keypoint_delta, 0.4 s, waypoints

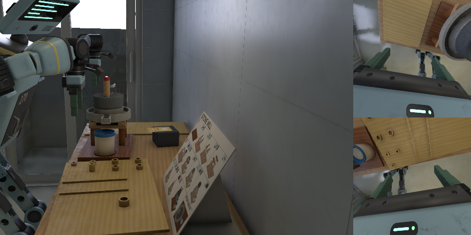R -343 278 1197, -1 100 -1, 13 -1 -99, 110. L -417 276 1831, 1 100 1, 11 1 -99, 110. Base. Camera 1358, 1 24 97, 100 -3 0

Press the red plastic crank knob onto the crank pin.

done
